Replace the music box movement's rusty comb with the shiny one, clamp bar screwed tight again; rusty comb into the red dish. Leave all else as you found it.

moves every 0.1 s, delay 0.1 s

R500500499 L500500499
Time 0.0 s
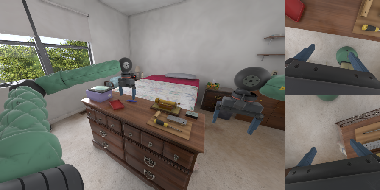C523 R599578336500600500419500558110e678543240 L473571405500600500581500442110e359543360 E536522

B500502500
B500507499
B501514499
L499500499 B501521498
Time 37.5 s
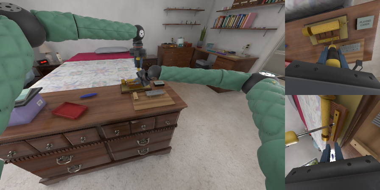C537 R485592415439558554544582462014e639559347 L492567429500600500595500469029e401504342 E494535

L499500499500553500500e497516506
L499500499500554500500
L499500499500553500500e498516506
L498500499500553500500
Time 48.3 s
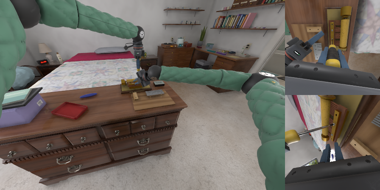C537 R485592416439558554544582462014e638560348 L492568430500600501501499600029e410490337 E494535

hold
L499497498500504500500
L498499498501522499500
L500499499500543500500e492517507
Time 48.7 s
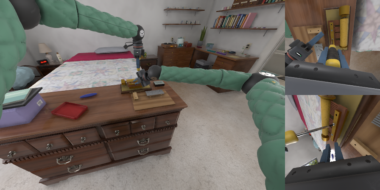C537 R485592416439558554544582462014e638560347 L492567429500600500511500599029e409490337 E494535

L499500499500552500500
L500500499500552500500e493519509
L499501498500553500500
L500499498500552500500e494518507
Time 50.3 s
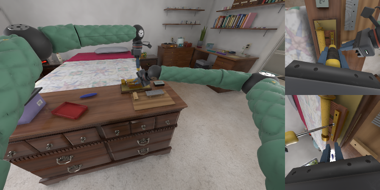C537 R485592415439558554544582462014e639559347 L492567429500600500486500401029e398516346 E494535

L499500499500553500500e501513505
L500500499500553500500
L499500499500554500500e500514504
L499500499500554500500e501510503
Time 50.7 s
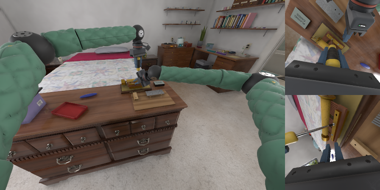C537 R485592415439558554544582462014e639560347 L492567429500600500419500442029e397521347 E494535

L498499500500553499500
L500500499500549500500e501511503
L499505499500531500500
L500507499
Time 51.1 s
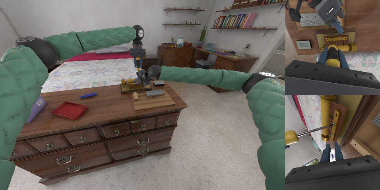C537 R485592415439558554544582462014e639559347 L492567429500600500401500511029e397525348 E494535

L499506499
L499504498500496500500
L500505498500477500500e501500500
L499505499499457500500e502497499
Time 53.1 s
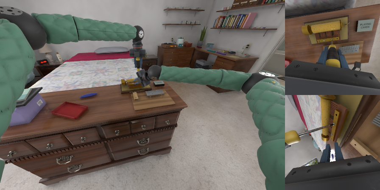C537 R485592416439558554544582462014e638560348 L492568429501600500600499497029e400506343 E494535

L499505499500445500500e509489498
L499505499500445500500e510488497
L499505499500446500500e512487497
L498505500499444500500e513487497
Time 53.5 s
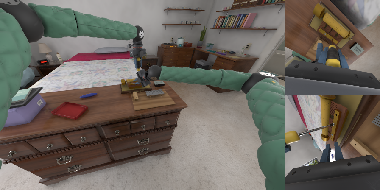C537 R485592416439558554544582462014e639559348 L493568429500600500572499570029e403499341 E494535

L498505500499444500500e513487497
L500505498500449501500e513488497
L499505498500468501500e510493499
hold
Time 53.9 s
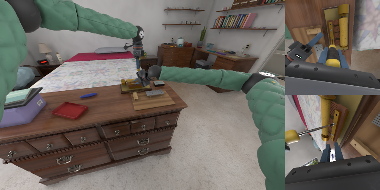C537 R485592416439558554544582462014e638560348 L492568430500600501505499600029e408492338 E494535

L499505499499497500500
L499505499
L499504499
L499500498500502500500
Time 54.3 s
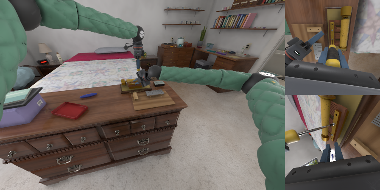C537 R485592416439558554544582462014e638560348 L492568430500600500500500600029e409491337 E494535

L499496498500505500500
hold
L499497498500505500500
L499499499500522500500
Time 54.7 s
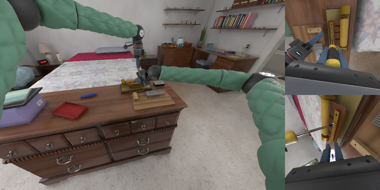C537 R485592415439558554544582462014e638559347 L492567429500600500506500600029e408491337 E494535

L499500499500542500500e494517508
L499501499500551500500
L500499498500553500500e493519508
L499500498500554500500
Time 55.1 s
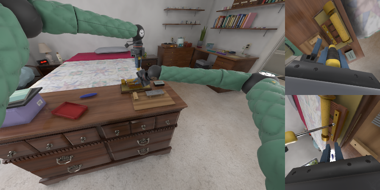C537 R485592416439558554544582462014e639559347 L492567429500600500562500578029e405496339 E494535

L499500498500554500500e494519508
L499501499500552500500
L500499499500554500500e496517507
L499500499500553500500
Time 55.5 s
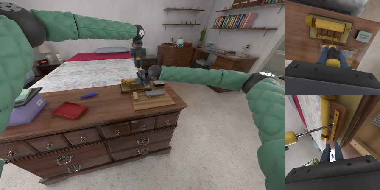C537 R485592415439558554544582462014e639559347 L492567429500600500600500509029e402504342 E494535

L499500498500553500500e497516506
L499501498500554500500
L499499499500552500500e498515505
L499500499500553500500
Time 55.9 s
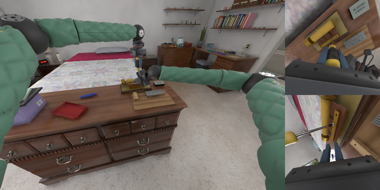C537 R485592415439558554544582462014e639559347 L492567429500600500576500435029e399510344 E494535

L499499499500553500500e499514505
L499501498500553500500
L500499499500553500500e499514504
L499500499500553500500e500513504
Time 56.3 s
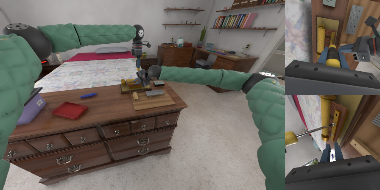C537 R485592415439558554544582462014e639559347 L492567429500600500506500400029e398515345 E494535

L499500500500553500500e500513504
L499500500500553500500e500513504
L499500499500553500500
L499500499500553500500e500512503
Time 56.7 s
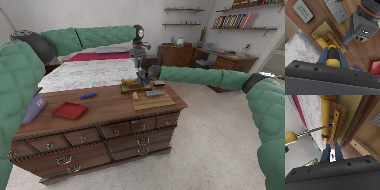C537 R485592415439558554544582462014e639560347 L492567429500600500433500426029e397520347 E494535

L500500499500554500500
L500499499500554500500e501511503
L498501499500550499500
L498504500500532499500e500508502
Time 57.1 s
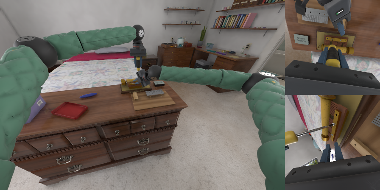C537 R485592415439558554544582462014e639559347 L492567429500600500400500496029e397525348 E494535

L499508500
L500506499500502500500
L499504498500497500500
L499504498500478500500
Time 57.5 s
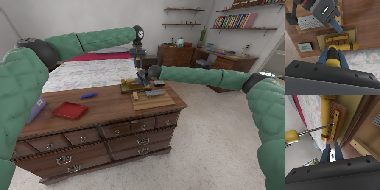C537 R485592416439558554544582462014e639559348 L492568430500600500401500515029e396526349 E494535

L499504498500457500500e502497500
L500505498500448500500e502494499
L499505499499447500500e503496500
L500505499499447500500e504496500
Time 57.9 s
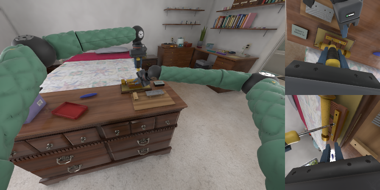C537 R485592416439558554544582462014e639560348 L492568429500600501410500456029e396524348 E494535

L500505498500445500500e503494499
L500505498500446500500e503493499
L500505499500446500500e504493499
L500505499500447500500e504493499
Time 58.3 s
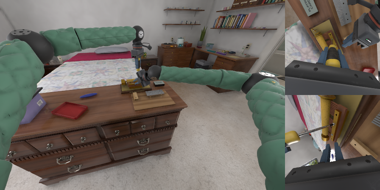C537 R485592416439558554544582462014e639560348 L492568429500600500468500405029e397520347 E494535

L500505499500445500500e504493499
L500505499500446500500e504493498
L500505499500447500500e505492498
L499505499500446500500e504492498
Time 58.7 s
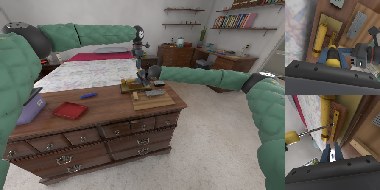C537 R485592416439558554544582462014e639559348 L492568429500600500546500411029e398515346 E494535

L499505499500446500500e505492499
L499505499500446500500e506490498
L499505499500446500500e507489498
L499505499500445500500e507490498
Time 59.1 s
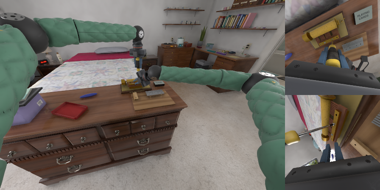C537 R485592416439558554544582462014e639560348 L492568429501600500595500470029e399509344 E494535

L500505499500449501500e508491498
L500505499500467501500e506495499
hold
hold
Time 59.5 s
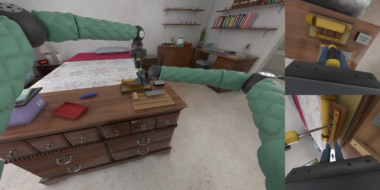C537 R485592416439558554544582462014e638560348 L492568429500600500596500527029e402504342 E494535

L499505499500499500500
L499504499
L497497498
L494491497
L483491495
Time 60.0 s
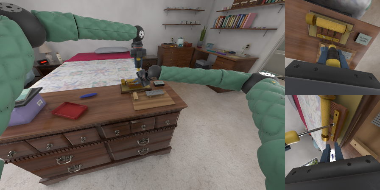C537 R485592416439558554544582462014e638560347 L492568429500600500596500528029e401504342 E494535

L475495493e483498493
L473499492e481500493
L479500493500504500500e484503495
L488500496500523500500e489509500
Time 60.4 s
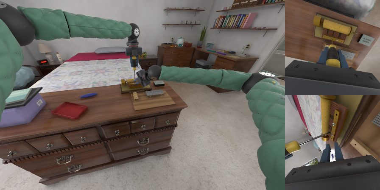C537 R485592415439558554544582462014e639559347 L484565427500600500596500528029e394502338 E494535

L496499498500542500500e495515506
L499501499500551500500e496518507
L499500499500554500500
L499500499500554500500e499516507
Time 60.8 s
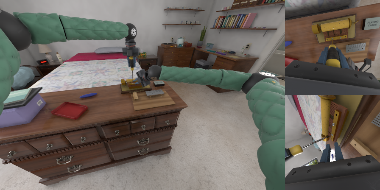C537 R485592416439558554544582462014e639559347 L481565426500600500597500475029e389507339 E494535

L499500499500554500500
L499500499500554500500e499515506
L499500499500553500500
L499499499500554500500e500514505
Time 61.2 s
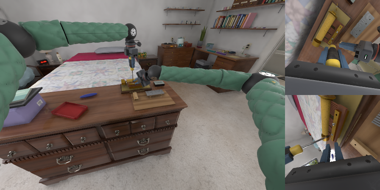C537 R485592415439558554544582462014e639559347 L480565426500600500549500413029e388513341 E494535

L499501499500554500500
L499499498501554500500e500513505
L499500498501555500500e500512505
L500499500500554500500e501511504
